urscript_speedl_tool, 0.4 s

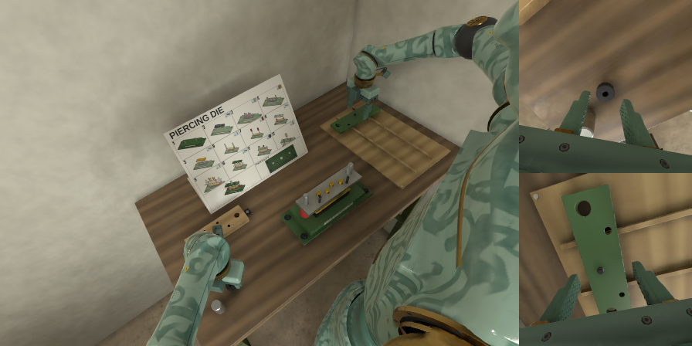R 293 726 826, 0 100 0, 54 0 -84, 72. L -170 731 208, 0 100 0, 98 0 -18, 42. Base. Camera 779, -9 79 61, 99 12 0

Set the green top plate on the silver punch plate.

speedl(in_tool([0.000, 0.000, 0.000, 0.00, 0.00, 0.00]), a=5) # right
rq_move(88) # right
speedl(in_tool([0.003, 0.002, 0.001, 0.00, 0.00, 0.00]), a=5) # left
rq_move(157) # left
set_base([0.000, 0.000, 0.000])
